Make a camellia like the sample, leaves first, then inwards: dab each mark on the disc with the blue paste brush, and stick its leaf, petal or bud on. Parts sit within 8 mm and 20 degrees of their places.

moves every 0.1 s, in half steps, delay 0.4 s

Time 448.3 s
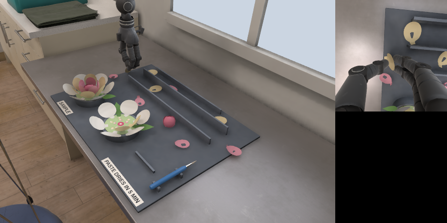C537 R460642531500600500563500422010t500483676i515514678m485518678e503517440

R497498499i500495500
Rt500503501i500496500m500497501
Rt500504500m500496500
Rt500504500m500495500
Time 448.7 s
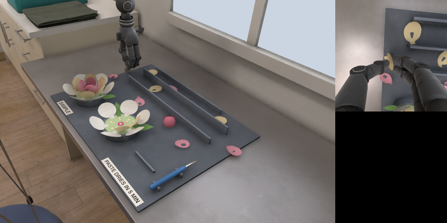C537 R460642531500600500563500422006t500485676i515512678m485516678e503517440

Rt500499500m500495500
Rt500502499i500498499m500499499
Rt500503498i500497499
R497496499t500505498
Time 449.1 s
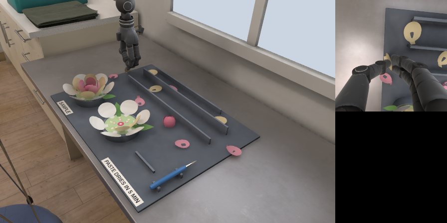C537 R460642531500600500563500422000t500489677i515508678m485512678e503517440

R497492499t500504499i500496499m500499500
R497488499
R497484499m500497499
R497478499
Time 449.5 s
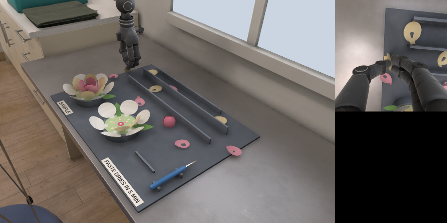C537 R460642531500600500563500422000t500489677i515508678m485510678e503517440

R497470499
R498466501
R498464501e509468505
R497474499e507472506
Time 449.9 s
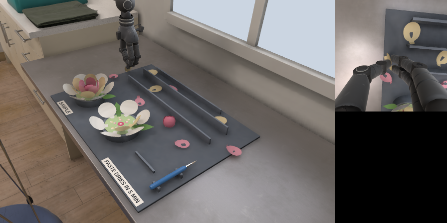C537 R460640530500600500563500422000t500490677i515507678m485511678e504516440

Re502488504
hold
hold
hold
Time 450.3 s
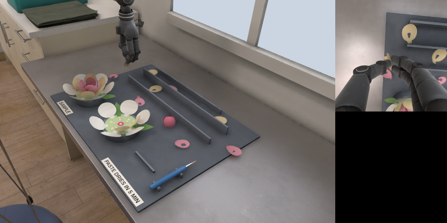C537 R460634531500600500563500422000t500490677i515507678m485511678e505512440

hold
R495482478502510499500e513484484
R492468449503520497500e529462465
R491466415507532495500e538468435
R488474392507542497500e539488411
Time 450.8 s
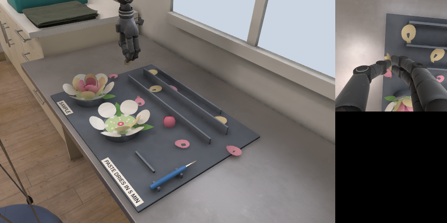C537 R460633530500600500563500422000t500490677i515507678m485511678e505510440

R488482382507546497500e536500399
R489486383507548497500
R489490383508548499500
R488492382508548499500
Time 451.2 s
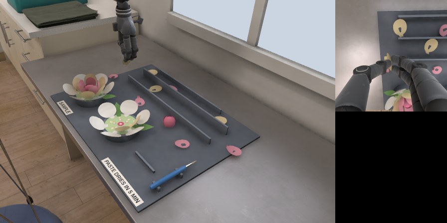C537 R460628521503600502552501414000t500490677i515507678m485511678e511505433

R488494382508546499500
R488496382509546501500m500499500e514498391
R488498382511546500500e510494388
R488500382511548500500e508496382
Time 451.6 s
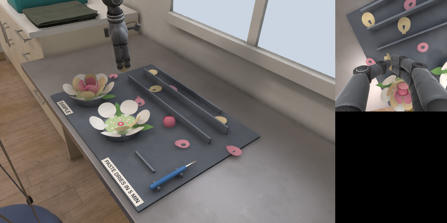C537 R458625496506600508519506402000t500490677i515507678m485511678e518505411

R488502382512548502500e500494379
R488504382512546502500
R488506382512546502500
R489508383512546504500
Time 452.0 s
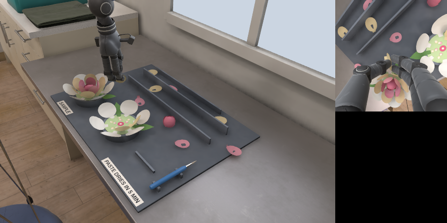C537 R457625471510599512485514402000t500490677i515507678m485511678e521505389

R489512388514544503500
R489516394514540503500
R491518415510532504500
R494518438508522503500
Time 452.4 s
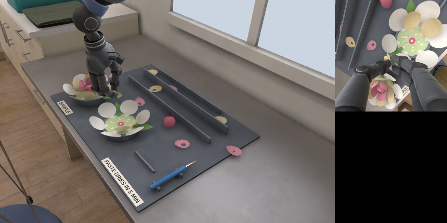C537 R455626446515598517453522415000t500490677i515507678m485511678e521504364

R496518463507514501500
R498518479504508500500
R496512491503504501500
R497504497
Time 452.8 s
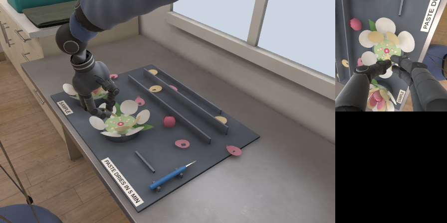C537 R454629424518596521430527434000t500490677i515507678m485511678e516499337

hold
hold
R496498500
hold
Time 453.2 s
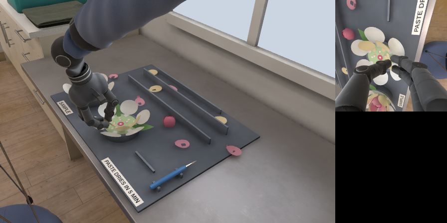C537 R454633418519596522424528441000t500490677i515507678m485511678e513497329

hold
hold
hold
hold
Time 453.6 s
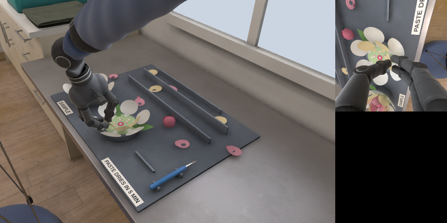C537 R454634418518596522424528441000t500490677i515507678m485511678e513497329

R498498501
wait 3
R492500501501504502500
R487504499502506504500t500502499m500498499
R488508498
R495508498
R498504501
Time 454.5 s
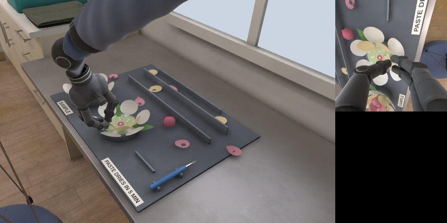C537 R453634418518596523424528441000t500490677i515507678m485511678e513497329

R498502501
hold
hold
hold
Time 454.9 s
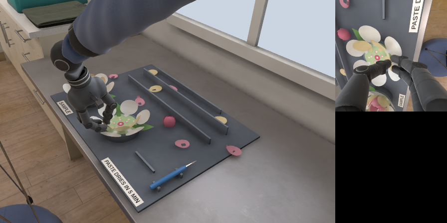C537 R452636418517596523422527443000t500490677i515507678m485511678e513499329

R498500501i500498499
hold
R498500501
hold
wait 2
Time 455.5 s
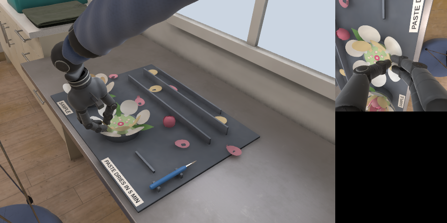C537 R452636418517596523422527443000t500490677i515507678m485511678e513499329

Rt500502500m500499500
Rt500501500i500499500m500499500
Rt500499500i500501500m500501500
Rt500498500i500502500m500502500
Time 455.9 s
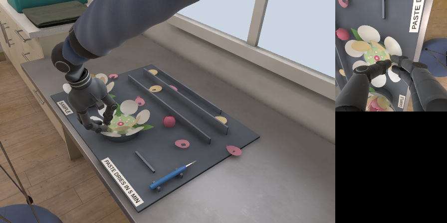C537 R452637418517596523422527443000t500490677i515507678m485511678e513499329

Rt500496500i500504500m500504500
Rt500495500i500505500m500505500
Ri500506500m500502500
hold
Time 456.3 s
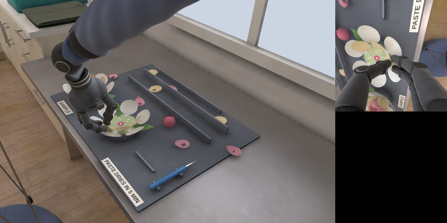C537 R452637418517596523422527443000t500489677i515508679m485511678e513499329

Ri500502500
hold
hold
hold
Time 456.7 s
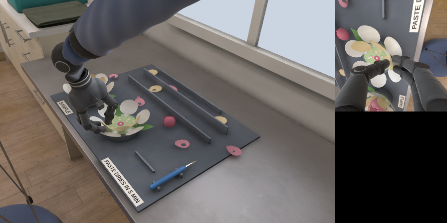C537 R452637418517596523422527443007t500485677i515513678m485515678e513499329

R496494500
R493492499
hold
hold
hold
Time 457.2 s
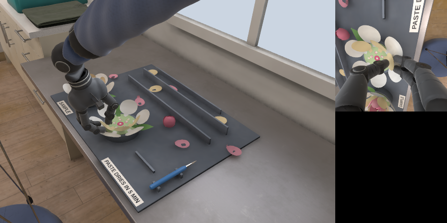C537 R452637418517596523422527443008t500484677i515514678m485515678e513499329

R495494498
R493490494
R494490496
hold
hold
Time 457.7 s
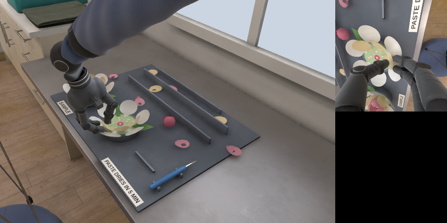C537 R452636418517596523422527443008t500484677i515514678m485515678e513499329

hold
R495492498t500498500i500503500m500502500
R490486497
R488480496
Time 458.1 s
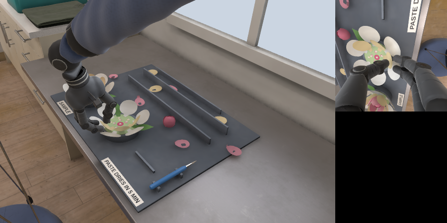C537 R451635417517596523422527443008t500484677i515514678m485515678e513498329

R485474495
R483466494
R483460494t500498500i500501500m500502500
R510462503497490497500
R542466513492480497500t500497500i500502500m500502500
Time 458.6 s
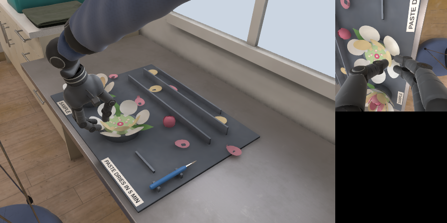C537 R450633417517596523422527443012t500482677i515517678m485516678e513498328

R576474523489468494500
R596480528484460493500t500498500i500503500m500502500
R603488531483456494500
R606492532483456494500t500498500i500503500m500503500
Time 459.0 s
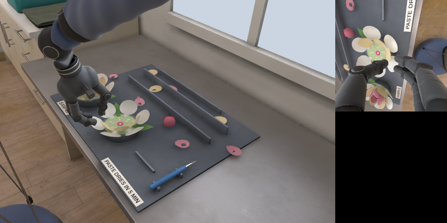C537 R448626416517596523423527443014t500481677i515518678m485518678e513495327

R605496530484456493500
R603498531485456495500t500497500i500502500m500503500
R603500531485456495500
R603502531485456495500t500497500i500502500m500503500
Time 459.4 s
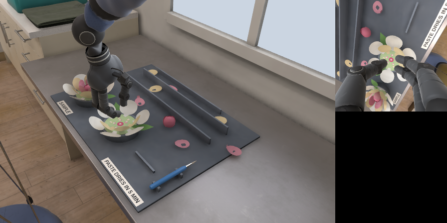C537 R468622422515597518444523420019t500478677i515520678m485520678e514488326

R603506531486456497500e512498530
R603508531486456497500t500498500i500503500m500502500
R603508531487454499500
R603512529487454499500t500498500i500503500m500502500
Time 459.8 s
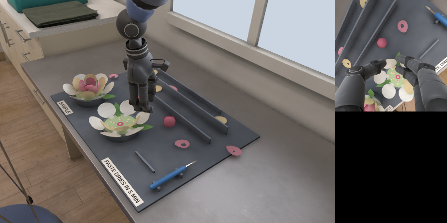C537 R490622428513598512474515405024t500476677i515523679m485523678e515487328

R603516529488456498500
R600520528488456498500t500497500i500502500m500503500
R600524528489456500500
R596530530487458501500i500502499
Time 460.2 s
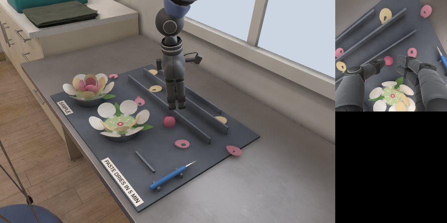C537 R513624435511599506507505400029t500473677i515525679m485525679e518487336

R583536524489464500500e512522573
R564540519493470499500i500501500
R544536512495480498500
R521530504497490499500
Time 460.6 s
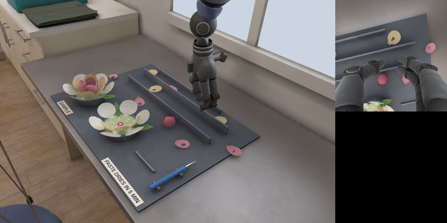C537 R535629442508600501539497408034t500471677i515527679m485528679e520491346

R505518502499496498500
R497508499
R496500500
hold
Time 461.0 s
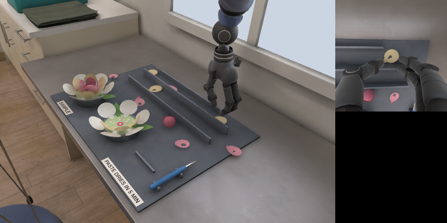C537 R550638446507600496558493419036t500470677i515529678m485528679e522495359

hold
R498508496500498500500
R500520494
R498524494
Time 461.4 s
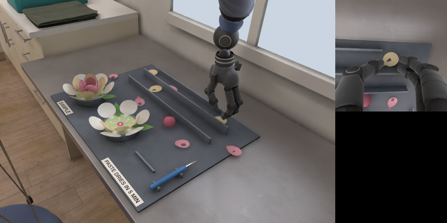C537 R551641446508600496560492420036t500470677i515529678m485528679e522497361

R497522497
R497512499
hold
hold
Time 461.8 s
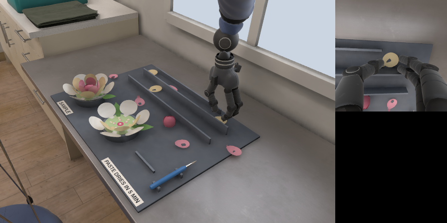C537 R551643446508600496561492421036t500470677i515529678m485528679e522498361

hold
hold
R497500499
R497504499
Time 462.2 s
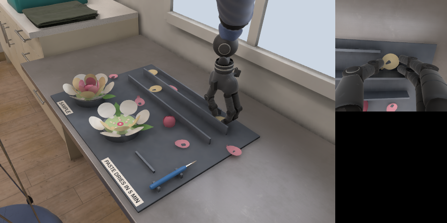C537 R552647445508600496561492421036t500470677i515529678m485528679e522499362

R497504499
R497504499
hold
hold
R497498499500500500500t500505500i500495500m500495500
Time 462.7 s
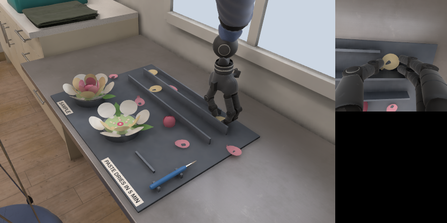C537 R552648445508600496561492421036t500470677i515529678m485528679e522499362

Rt500506500i500494500m500494500
Rm500494500
Rt500505500i500494500m500499500
Rt500503499i500498499m500497499
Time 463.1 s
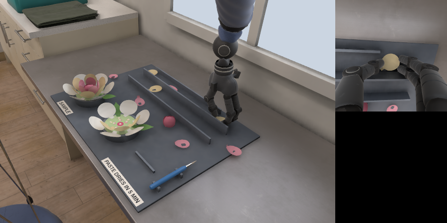C537 R552648446508600496561492421036t500471677i515529678m485528679e521500363

hold
hold
hold
R499496498500502500500
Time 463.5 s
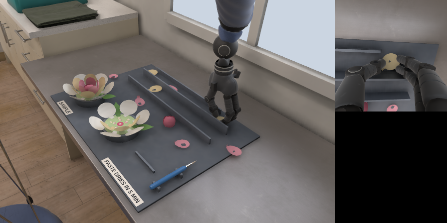C537 R551648446507600496561492421026t500475677i515523678m485524679e521500363

R502496499500510500500
R505494502500518500500
R506494504500520500500
R506494504500522500500
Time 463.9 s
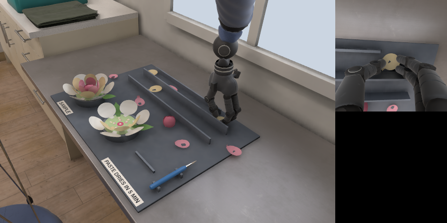C537 R551648446507600496561492421025t500475677i515523678m485523678e521500363

R506496504500522500500
R508496503500520500500
R504496500499512498500t500499499i500502500m500501499
Rt500494500i500507501m500506500
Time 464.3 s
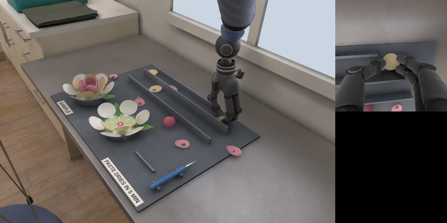C537 R553648446506600495550493414025t500475677i515523678m485523678e521500363

Rt500491500i500509500m500509500
Rt500490500i500508500
Rt500490501m500505500
Rt500492501
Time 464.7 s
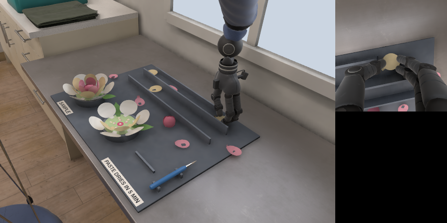C537 R555648446506600494540492409026t500475676i515524678m485524678e521501365

Rt500493501
hold
hold
Rt500495501
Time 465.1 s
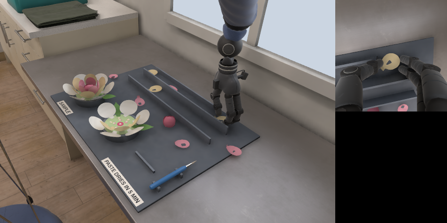C537 R554648446506600494540492409042t500467676i515532678m485532678e521501365

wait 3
R496490502500496500500t500495501i500501500m500501500
R494484500500488500500t500494501i500502500m500502500
R493474499500478500500
R491468495500472500500t500498500
R496472495501464502500t500503499
R502480499502458506500t500503499i500502500m500502500
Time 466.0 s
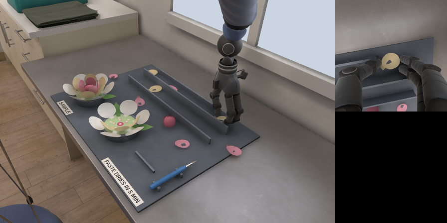C537 R554647446506600494542492410048t500463677i515533678m485533678e521501365

R506488500501452508500
R506490500501448508500i500501500e503490507
R504490500503450507500
R504490500504456505500i500501500
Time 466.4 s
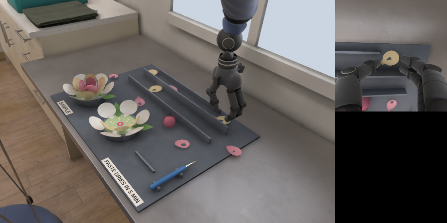C537 R553643446507600496559493419052t500460677i515534678m485534678e522498361

R502494499502472504500e503492514
R500496500501486502500e506480519
hold
R497496499500498500500e504488516
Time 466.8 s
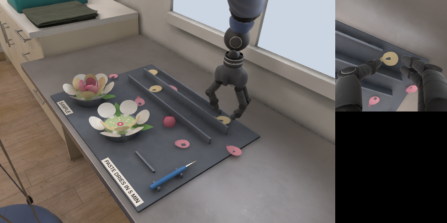C537 R555641446501600500586499449051t500462676i515536678m485536678e522495361

hold
hold
R497498497500500500500
R497496499
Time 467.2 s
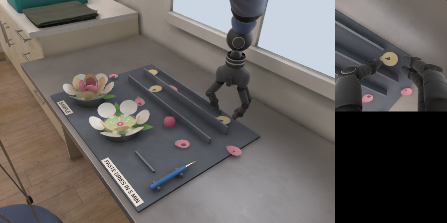C537 R556641446500600500591500458051t500462676i515537678m485536678e523492362

hold
hold
hold
R495504493500508500500
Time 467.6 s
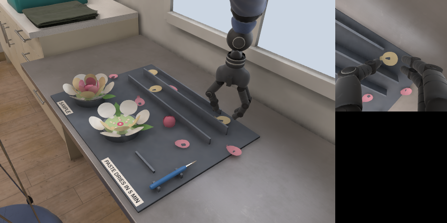C537 R556641446500600500591500459051t500462676i515537678m485536678e523490363

R494514490500516500500
R494522491500512500500
R495526498
R494522500
R494514500
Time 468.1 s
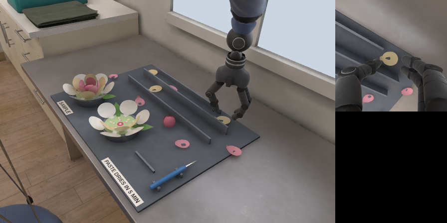C537 R555642445500600500589500455051t500462676i515537678m485536678e523490363

R493506503
R493502503
R491500504t500503500i500498500m500497500
R489498505i500497500
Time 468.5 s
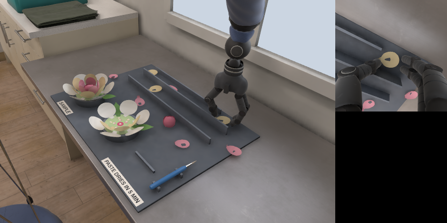C537 R555647445500600500588500452051t500462676i515537678m485536678e523493364

R489498505t500505500i500495500m500495500
R489496505t500505500i500495500m500495500
R489496505i500495500m500495500
R491494504t500504500i500495500m500495500
